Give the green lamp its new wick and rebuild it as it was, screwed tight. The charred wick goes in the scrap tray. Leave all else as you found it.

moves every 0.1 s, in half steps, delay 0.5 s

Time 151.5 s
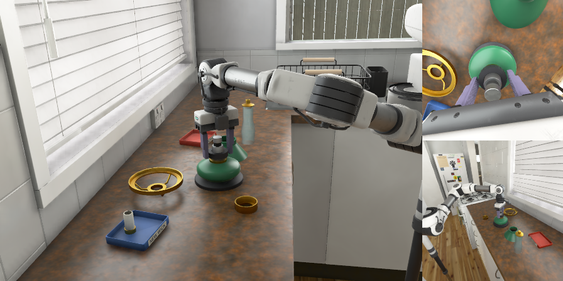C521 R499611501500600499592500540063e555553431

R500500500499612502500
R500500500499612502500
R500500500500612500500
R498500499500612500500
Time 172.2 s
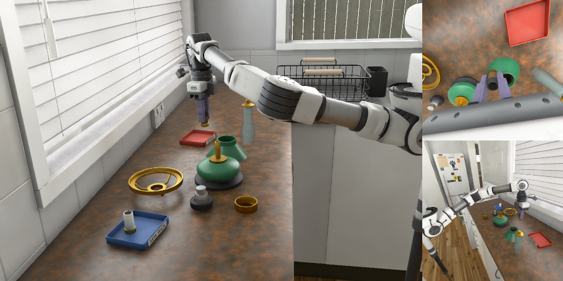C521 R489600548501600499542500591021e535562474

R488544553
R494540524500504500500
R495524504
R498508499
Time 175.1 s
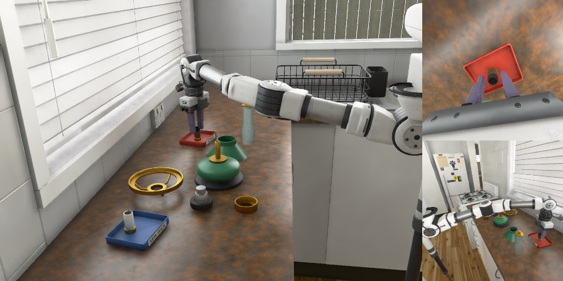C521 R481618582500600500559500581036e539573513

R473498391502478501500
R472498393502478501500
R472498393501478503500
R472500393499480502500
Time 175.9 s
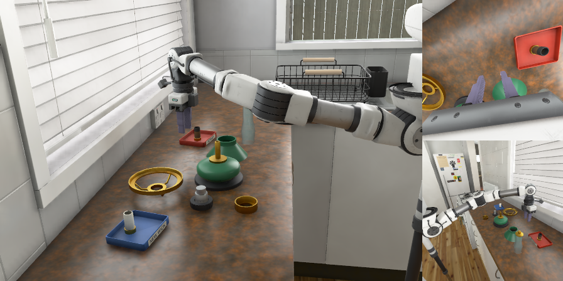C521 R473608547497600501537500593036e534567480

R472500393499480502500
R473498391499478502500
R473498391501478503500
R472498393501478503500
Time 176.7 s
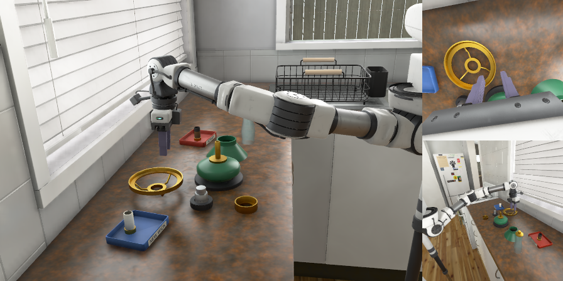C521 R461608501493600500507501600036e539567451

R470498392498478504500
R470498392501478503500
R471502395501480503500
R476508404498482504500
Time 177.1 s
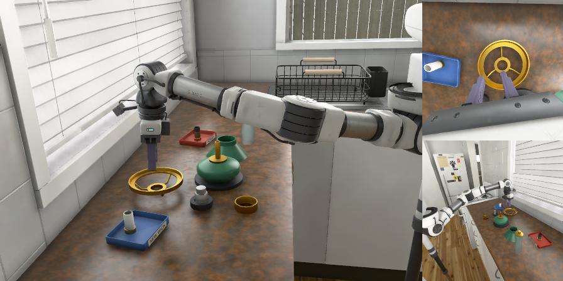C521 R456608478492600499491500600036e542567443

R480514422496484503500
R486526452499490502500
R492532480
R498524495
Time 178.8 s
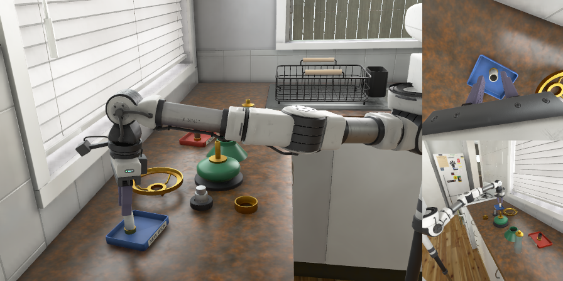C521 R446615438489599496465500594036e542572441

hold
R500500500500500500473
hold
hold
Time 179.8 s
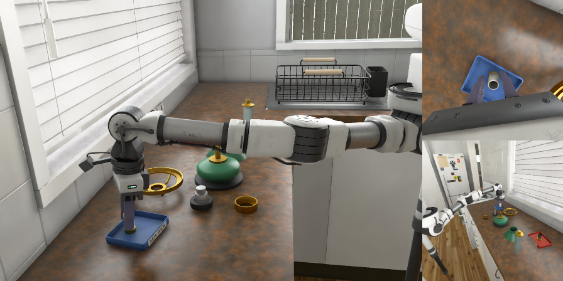C521 R446623438489599496465500594027e543576438

hold
R500482500
R501464503
R510442512500504500500
R523432525498508499500
R541436546498512499500
R557450568500516500500
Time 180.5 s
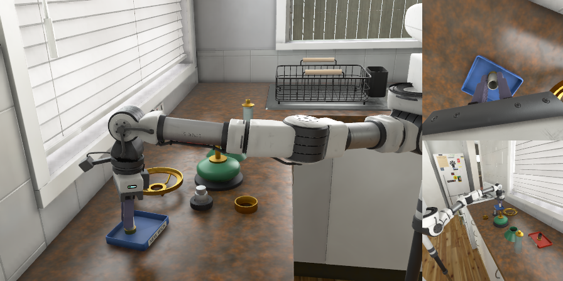C521 R446623438489599496465500594021e543576438

R566460577500518500500
R567462580501520498500
R568464581501520498500
R566462582501520498500
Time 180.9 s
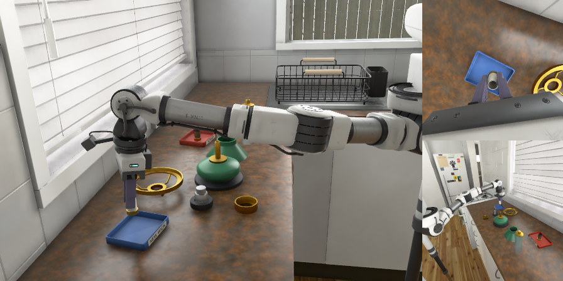C521 R449611442489599495468501595021e544570438

R567462580501518498500
R567462580501518498500
R568464581501520498500
R568464583501520498500
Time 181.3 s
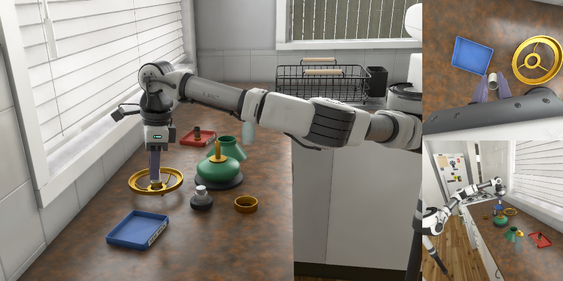C521 R462602458488599497481501598021e551564429

R566464582500520500500
R567464580500520500500
R564464576501518498500
R558470571501516498500
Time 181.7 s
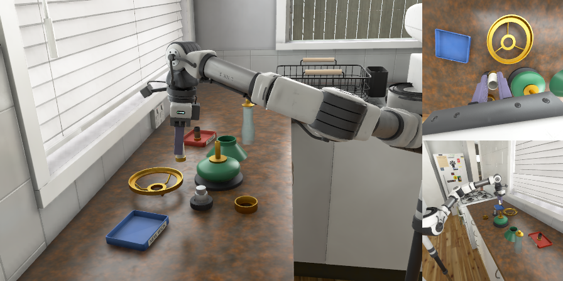C521 R476595475488599498494501600021e555559426

R544498554501512498500
R527526534500508500500
R510540514
R503540504
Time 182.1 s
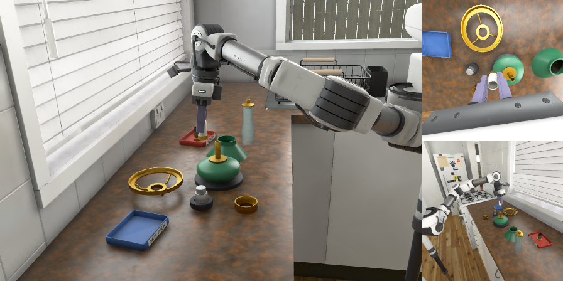C521 R490587492488599500509501600021e557554428

R500526500
hold
R500500500
hold
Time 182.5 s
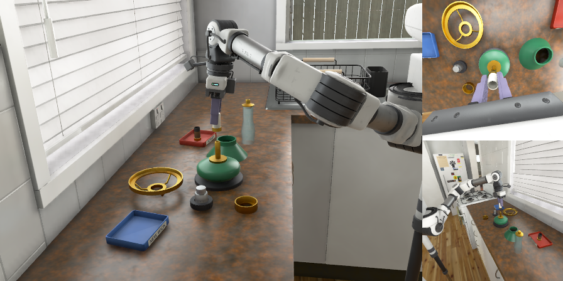C521 R498588502488599501517501599021e555553430

hold
R498506499
R496514498500502500500
R498520499
R500522500
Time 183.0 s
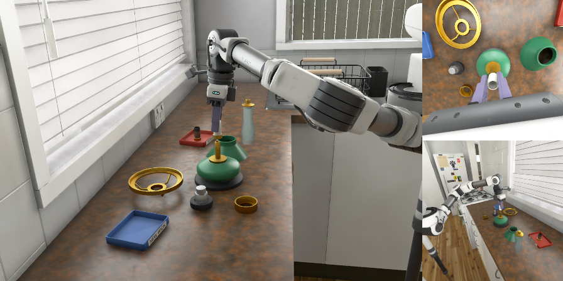C521 R498592502488599501517501599021e555555429

R500524500
R499528497
R498536499
R500542500
R500540500
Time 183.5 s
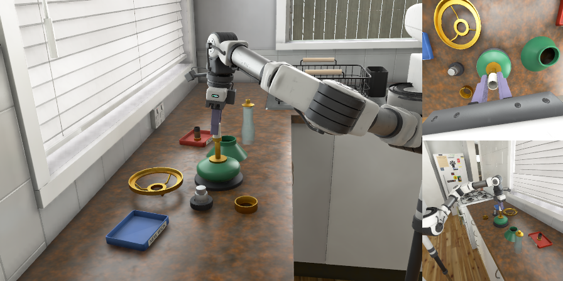C521 R497595502488599501517501598021e555557429

R498532499
R498528499
R500526500
R500524500
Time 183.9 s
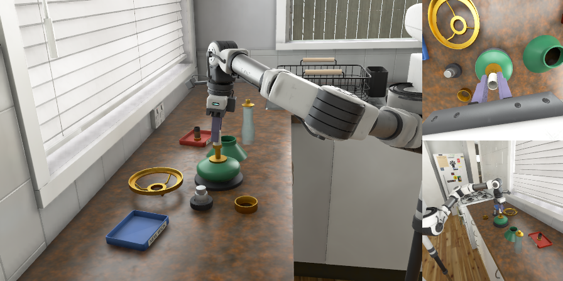C521 R497600502488599501518501598021e554559427

R500530500
R498532499
hold
hold
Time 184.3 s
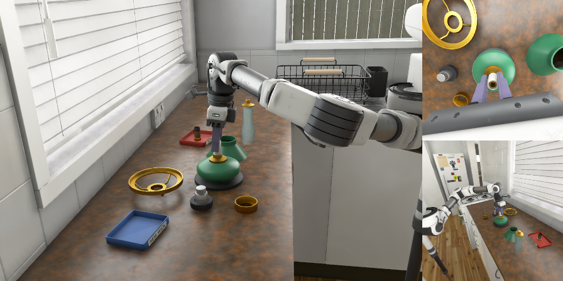C521 R497607502488599501518501598021e554563426

R498524499
R498518499
R498510499
R500504500500500500515
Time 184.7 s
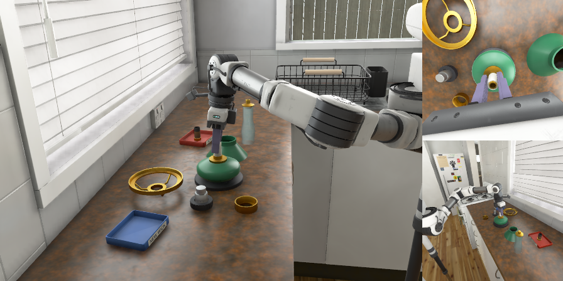C521 R498608502488599502518500598021e554563426

hold
R500502500
hold
hold
hold
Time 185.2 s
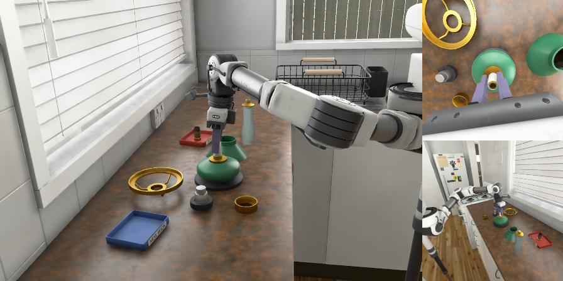C521 R497608502488599502517500598021e554563426

hold
R500484500
R500464500
R499440497
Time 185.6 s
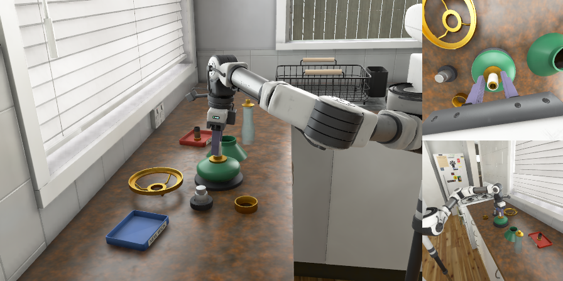C521 R498608502488599502518500598036e554563426

R498430490501498498509
R492448469499492497500
R484478444498488495500
R477508423499482493500e520500474
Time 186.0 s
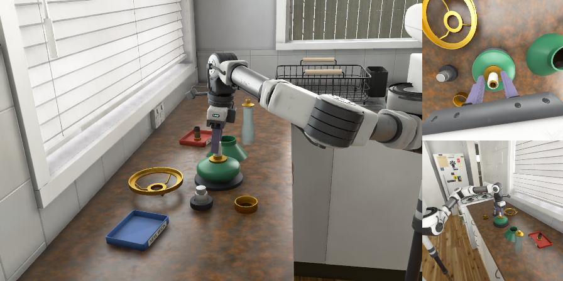C521 R497606502488599502517500598036e554562426

R474524407500480491500
R472534402498478490500
R471538404498478490500
R474542412500480491500
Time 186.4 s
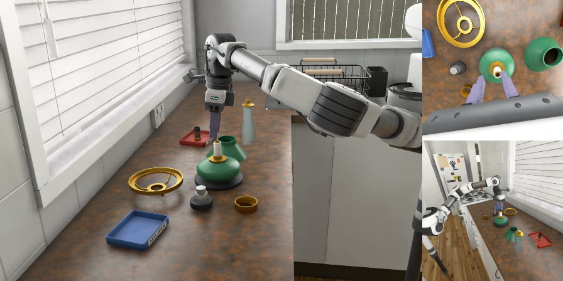C521 R496594498489599501514500599036e556557427

R478544425501484494500
R487544455499490497500
R494540481
R499524497500498500500
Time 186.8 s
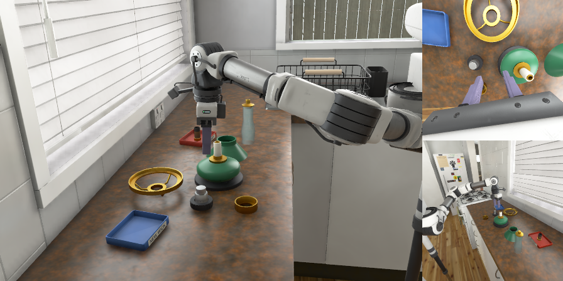C521 R491599479496600500499500600045e560559421

hold
R500500500
hold
hold
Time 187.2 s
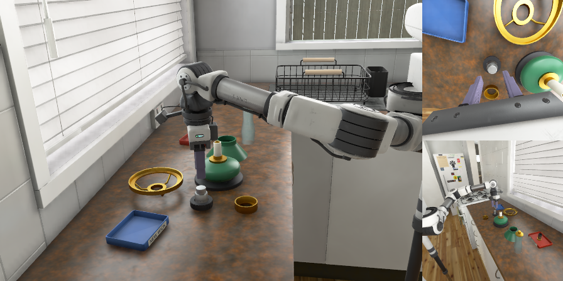C521 R487608466500600500489500599045e562564417

R500516500
R499532502
R499550502
R499558502
R498550499
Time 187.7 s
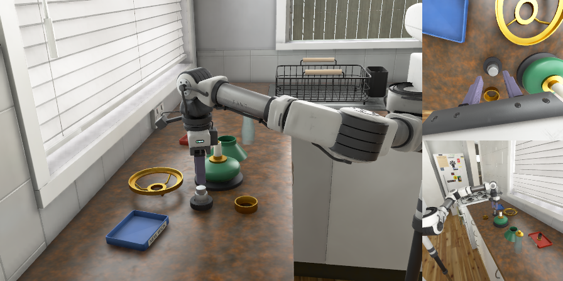C521 R487610465500600500489500599045e562566416

R500532500
R500514500
hold
hold
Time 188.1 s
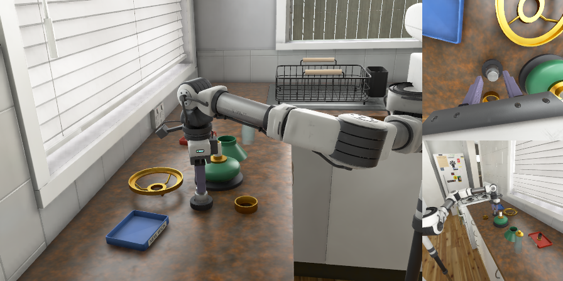C521 R487618466500600500489500599045e562569415

R500500500500500500474
hold
hold
hold
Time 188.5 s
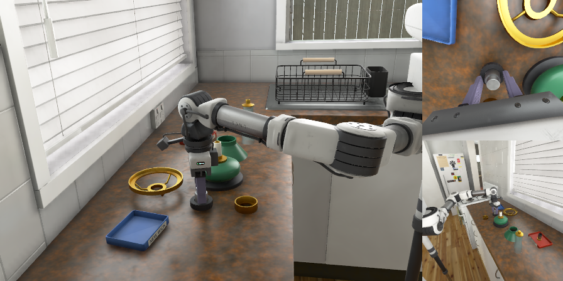C521 R487624466500600500489500599045e562572414

hold
hold
R500482500500496500490
R501464503500488500500
R503448511500456500500
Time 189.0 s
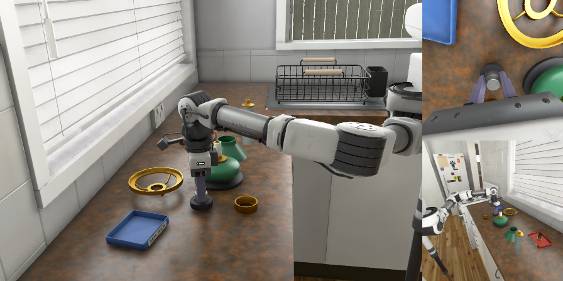C521 R487624466500600500489500599032e562572414

R508444520498422499500
R509450523498402499500
R509460525500398500500
R508468524502396501500
R507470526500396500500
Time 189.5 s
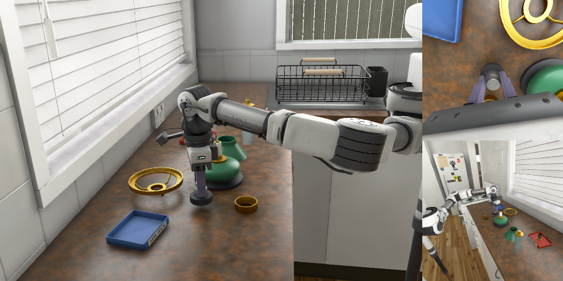C521 R487619466500600500482500598032e562571415

R509470525501396498500
R509470525501396498500e502472514
R509470523502396501500e498482512
R508470524500396500500e498484512
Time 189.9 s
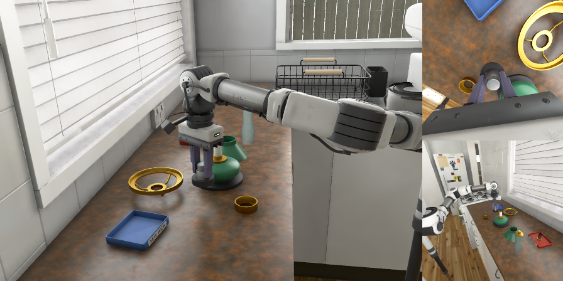C521 R489609471500600499423501564032e562562418

R508470524500396500500e494492512
R508470524500396500500e497484514
R508472524500396500500e494492512
R509470525500396500500e494486515
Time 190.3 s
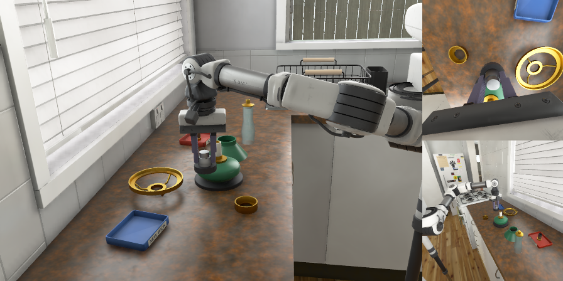C521 R491603476500600499400500494032e562555421

R509472527500396500500e493490514
R509474527500396500500e494488515
R510476528500396500500e494494512
R510476528500394500500e492492516
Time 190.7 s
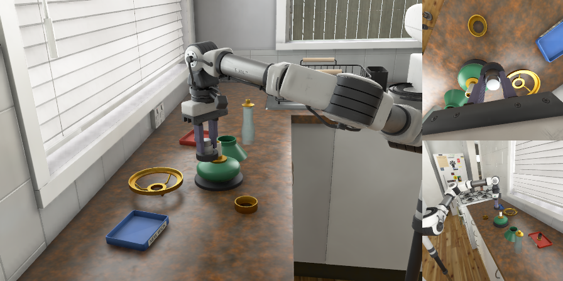C521 R492597481500600499432500427032e561552424

R509476530500394500500e489494517
R509478530501396498500e491492518
R510480532501396498500e491494518
R510482532500396500500e493492519
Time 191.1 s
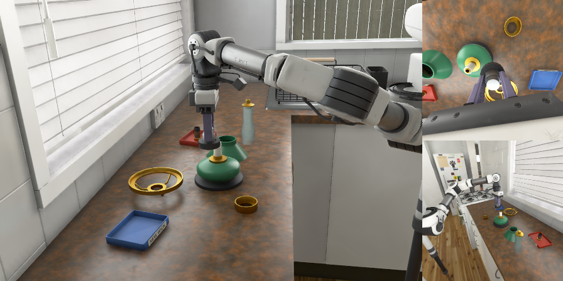C521 R494591487500600499500499400032e560550427

R510482532500396500500e491494518
R510486532500398500500e491494518
R509504530500408500500e495492513
R509526523500426500500
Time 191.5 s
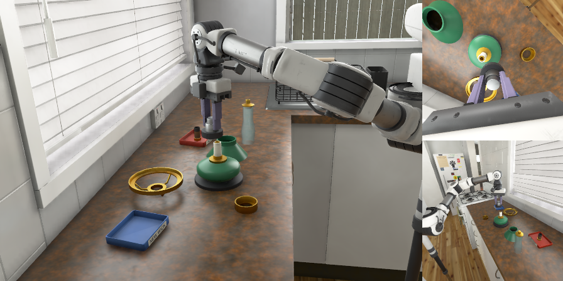C521 R496587493500600500569499427032e558548430

R504538513500458500500
R503540504501484498500
R500526500
hold
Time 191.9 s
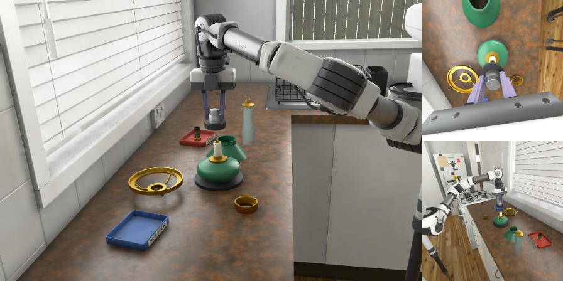C521 R498583500500600500600500492032e556547434

hold
hold
hold
R498508499
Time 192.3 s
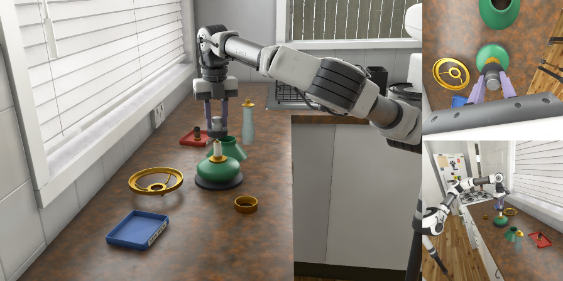C521 R499591502500600500598500519032e556547434

R498516499
R498526499
R500532500
R500534500
R500534500
R500530500
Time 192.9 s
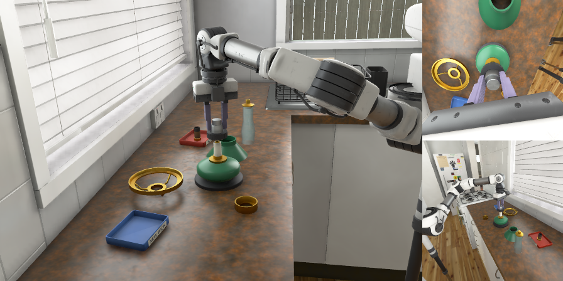C521 R498592502500600500598500519032e556548434

R500524500
R500520500
R501520498
R500520500
